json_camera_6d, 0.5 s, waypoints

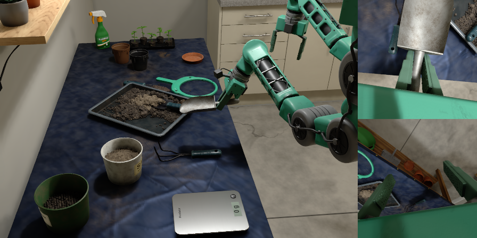R 431 -269 1600, -9 85 52, 84 34 -42, 104. L 142 -40 1446, -47 74 48, 2 -53 85, 17. Base. Camera 913, -2 -84 -54
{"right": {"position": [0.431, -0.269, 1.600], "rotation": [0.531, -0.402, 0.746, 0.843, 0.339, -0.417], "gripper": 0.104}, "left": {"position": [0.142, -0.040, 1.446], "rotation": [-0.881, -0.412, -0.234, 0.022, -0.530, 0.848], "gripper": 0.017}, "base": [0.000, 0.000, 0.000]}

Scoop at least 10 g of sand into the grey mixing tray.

{"right": {"position": [0.432, -0.269, 1.600], "rotation": [0.531, -0.403, 0.745, 0.843, 0.337, -0.419], "gripper": 0.104}, "left": {"position": [0.143, -0.041, 1.446], "rotation": [-0.880, -0.412, -0.235, 0.023, -0.532, 0.847], "gripper": 0.000}, "base": [0.087, -0.049, -0.274]}
